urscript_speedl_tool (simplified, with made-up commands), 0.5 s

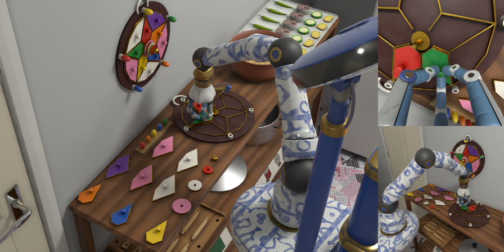R 46 1300 1462, -1 100 1, -34 1 -94, 7, tips 0 -12 146, 9 5 146, -10 7 146. Base. Camera 2179, 0 68 73, 100 0 0

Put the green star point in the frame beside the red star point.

speedl(in_tool([0.000, 0.000, 0.006, 0.00, 0.00, 0.00]), a=5)
rq_move(236)
set_thumb([0.000, -0.030, 0.015])
set_index([0.031, 0.019, 0.019])
set_middle([-0.032, 0.025, 0.020])
set_base([0.000, 0.000, 0.000])
